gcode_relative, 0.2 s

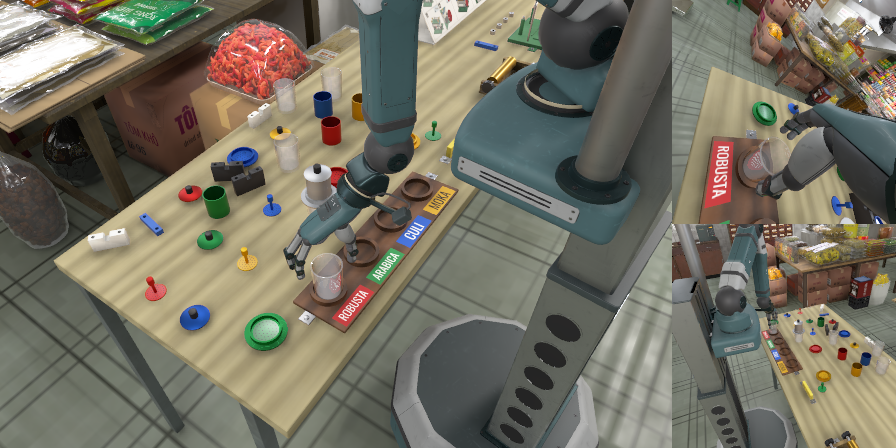R 258 355 90, 1 2 -100, 52 85 2, 79, tips 15 0 125, 24 94 126, 6 93 126. Base. Camera -166 754 775, 49 -50 -71, -74 -67 -5

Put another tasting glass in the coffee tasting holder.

G91 G1 X9.3 Y-9.7 Z26.3 A0.0 B-0.2 C-2.1 S78.7
